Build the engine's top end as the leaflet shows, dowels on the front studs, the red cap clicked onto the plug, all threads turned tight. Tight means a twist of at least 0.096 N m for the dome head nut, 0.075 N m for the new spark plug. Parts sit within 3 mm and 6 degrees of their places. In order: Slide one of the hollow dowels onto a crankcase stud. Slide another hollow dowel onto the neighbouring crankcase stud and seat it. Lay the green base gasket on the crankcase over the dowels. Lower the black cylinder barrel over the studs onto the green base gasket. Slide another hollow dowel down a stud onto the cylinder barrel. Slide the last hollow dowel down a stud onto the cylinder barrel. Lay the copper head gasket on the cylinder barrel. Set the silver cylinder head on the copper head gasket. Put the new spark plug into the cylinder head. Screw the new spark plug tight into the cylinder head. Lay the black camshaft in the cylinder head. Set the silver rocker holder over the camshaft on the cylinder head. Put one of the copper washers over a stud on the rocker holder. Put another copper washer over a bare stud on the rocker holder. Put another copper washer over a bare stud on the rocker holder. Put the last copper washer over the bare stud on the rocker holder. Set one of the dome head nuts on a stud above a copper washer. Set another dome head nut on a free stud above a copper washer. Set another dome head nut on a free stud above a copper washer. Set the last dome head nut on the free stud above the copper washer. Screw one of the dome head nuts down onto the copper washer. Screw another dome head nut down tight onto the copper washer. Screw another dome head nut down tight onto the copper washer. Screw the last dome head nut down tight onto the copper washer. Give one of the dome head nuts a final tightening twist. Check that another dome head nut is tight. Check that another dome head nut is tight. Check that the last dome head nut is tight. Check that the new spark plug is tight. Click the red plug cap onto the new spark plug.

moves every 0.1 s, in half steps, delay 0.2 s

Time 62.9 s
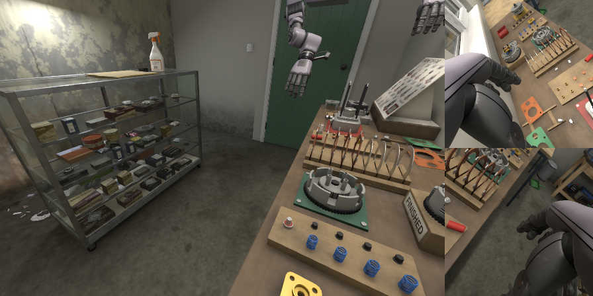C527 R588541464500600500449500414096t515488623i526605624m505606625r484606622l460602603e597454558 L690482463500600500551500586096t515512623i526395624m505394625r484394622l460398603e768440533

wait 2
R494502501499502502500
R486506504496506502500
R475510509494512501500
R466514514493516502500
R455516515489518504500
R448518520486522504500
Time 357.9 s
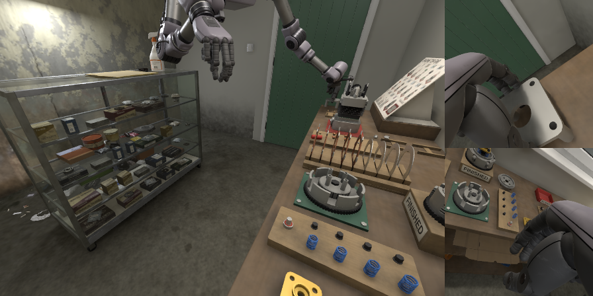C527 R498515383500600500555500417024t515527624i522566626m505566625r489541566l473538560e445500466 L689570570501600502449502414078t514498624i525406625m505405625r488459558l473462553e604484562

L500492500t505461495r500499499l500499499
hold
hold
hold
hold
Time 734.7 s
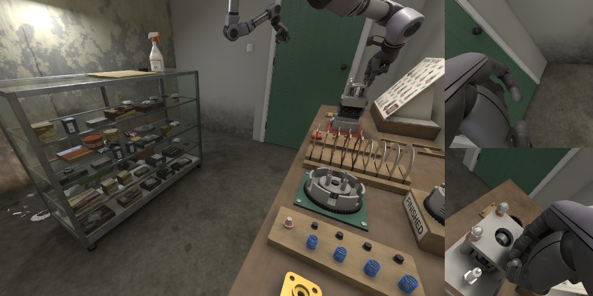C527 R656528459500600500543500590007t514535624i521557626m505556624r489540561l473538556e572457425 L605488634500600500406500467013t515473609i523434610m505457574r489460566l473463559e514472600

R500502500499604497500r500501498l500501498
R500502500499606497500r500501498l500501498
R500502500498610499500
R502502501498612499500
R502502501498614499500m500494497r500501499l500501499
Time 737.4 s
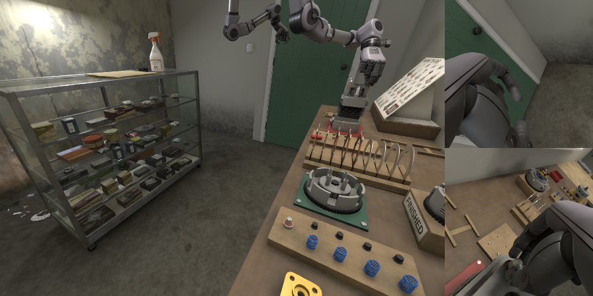C527 R657529459500600500493500400019t514529624i522563626m505562625r488542557l472539552e578472475 L605488634500600500406500467013t515473609i523434610m505457574r489460566l473463559e514472600

R498500499500394500500r500499505l500499505
R497500501501388498500m500498500r500499505
R498500499501388498500
R498500499501390498500m500499500l500500501
R500498500503390499500r500500501
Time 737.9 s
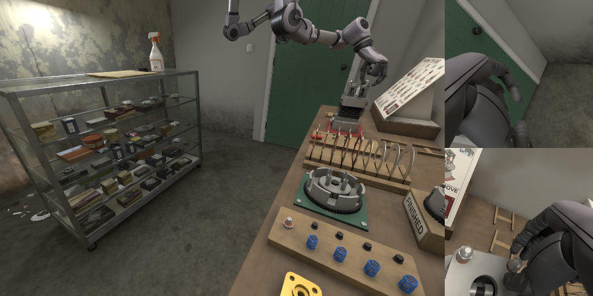C527 R657529460499600500571500430024t515527624i522566625m505567625r489540565l473538559e561474465 L605488634500600500406500467013t515473609i523434610m505457574r489460566l473463559e514472600

R498498499503392499500
R498500499503390499500
R498500499502392501500
R501498498502392501500
R501498498504392502500
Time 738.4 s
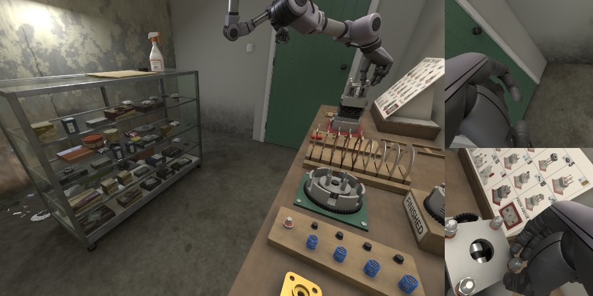C527 R656529460500600499597501525024t515527624i522566625m505566625r489540566l473538559e554467440 L605488634500600500406500467013t515473609i523434610m505457574r489460566l473463559e514472600

R501498498504400502500
R500496500504410502500
R500496500504436502500
R500498500504468502500
hold
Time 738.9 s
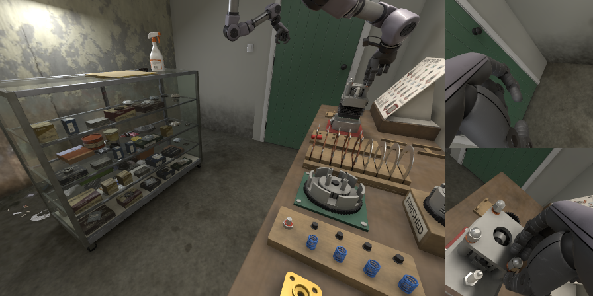C527 R656529459501600499537500593024t515527624i522566625m505566625r489540566l473538559e573458425 L606488634500600500406500467013t515473609i523434610m505457574r489460566l473463559e514472599

hold
hold
Rt500502500i500496500m500497500
Rt500504500i499494500m500495500
Rm500495500
Rt500504500i499494500m500495500
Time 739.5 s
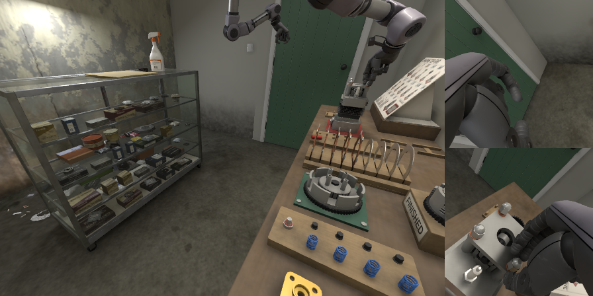C527 R656529459500600500533500594022t515528624i522564626m505565625r489540566l473538559e574457425 L605488634500600500406500467013t515473609i523434610m505457574r489460566l473463559e514472600

Rt500503500i499494500m500495500
Rt500503501i499494500m500495500
Rt500504500i500499499m500494500
Rt500499500m500494500
Rt501507498i499493498m500497498r500500499
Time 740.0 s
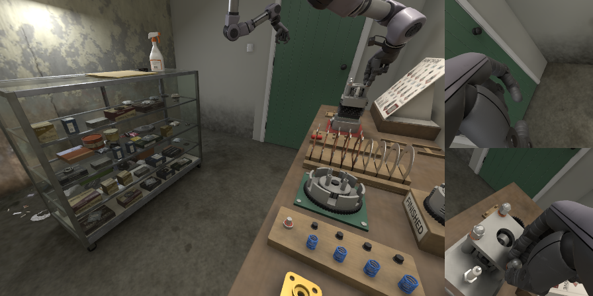C527 R656529460500600501533500594010t515533625i521558626m505557626r489540566l473538559e574457425 L605488634500600500406500467013t515473609i523434610m505457574r489460566l473463559e514472600

Rt501514495i499488497m500495496r500500497l500500497
R500500500500504500500t502519494i499487496m500493495
R500500500498514499500t502515495i499489496m500494497r500500497
R500500500497530501500r500500497l500500498
R501502498499552502500l500500498
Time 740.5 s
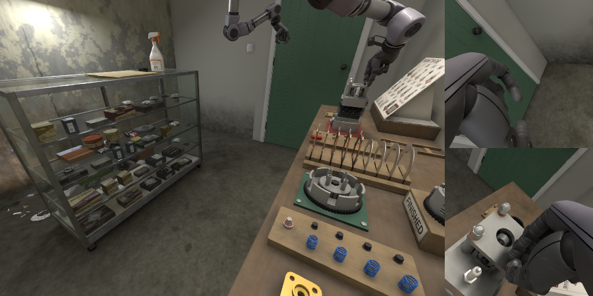C527 R657529460500600500536500593007t515534624i521557626m505555625r489540563l473538557e574457425 L605488634500600500406500467013t515473609i523434610m505457574r489460566l473463559e514472600

R501502498500574500500r500500497l500500498
R498502499498592499500t502516495i499488496l500501498
R500502500498604499500t503519493i499486495m500494497r500501497l500501498
R499502502499610497500t503521492i499485494m500493496r500501497l500501498
R499502502499612497500l500501498
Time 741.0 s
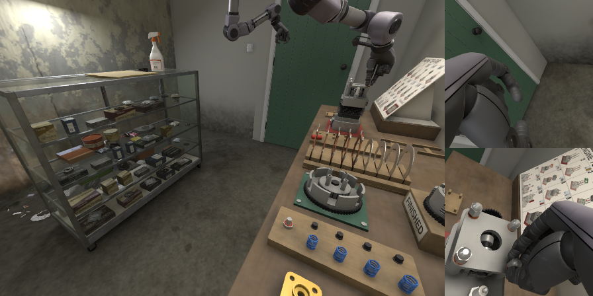C527 R657529459499600500589501545006t514534624i521557626m505554625r489540559l473539553e559463431 L605488634500600500406500467013t515473609i523434610m505457574r489460566l473463559e514472600

R500502500498614499500r500501498
R502500501497614501500l500501499
R502500501497614501500
R502500501497614501500
R502500501497612501500
